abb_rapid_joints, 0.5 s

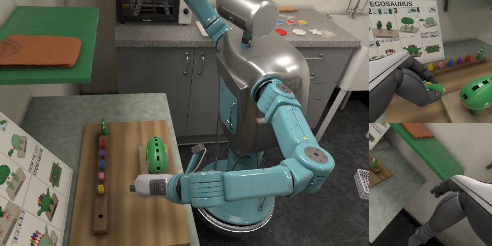R joints 153 37 -79 98 -79 106 -116, 461 -155 347, 0 0 -100, 100 0 0, 96, tips 15 -12 123, 21 106 124, 4 106 125. L joints 122 81 -99 79 133 -63 -1, 564 425 113, -5 -65 -76, -100 9 -1, 15, tips 15 -29 124, 21 -59 126, 4 -59 125. Torso joints 153. Base. Camera 643 907 720, -24 -73 -63, -97 25 8
T_ROB_R: MoveAbsJ [153.4,36.6,-78.6,98.4,-79.0,105.8,-115.8], vmax, fine, tool0;
T_ROB_R: g_MoveTo 96.0;
T_ROB_R: Set_thumb [15.0,-12.0,123.1];
T_ROB_R: Set_index [21.2,105.6,124.3];
T_ROB_R: Set_middle [4.0,106.3,125.3];
T_ROB_L: MoveAbsJ [122.0,80.6,-98.7,78.7,132.7,-62.6,-1.0], vmax, fine, tool0;
T_ROB_L: g_MoveTo 14.9;
T_ROB_L: Set_thumb [14.6,-29.4,124.2];
T_ROB_L: Set_index [20.8,-59.3,125.8];
T_ROB_L: Set_middle [4.5,-59.3,124.9];
Set_torso [153.0];
Set_base [0.0,0.0,0.0];

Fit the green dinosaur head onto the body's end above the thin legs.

T_ROB_L: MoveAbsJ [117.1,86.5,-98.2,83.4,146.0,-60.7,-4.0], vmax, fine, tool0;
T_ROB_L: g_MoveTo 0.1;
T_ROB_L: Set_thumb [16.2,-44.4,120.2];
T_ROB_L: Set_index [20.0,-47.7,121.9];
T_ROB_L: Set_middle [4.8,-54.3,122.9];
Set_base [-0.1,0.0,0.0];
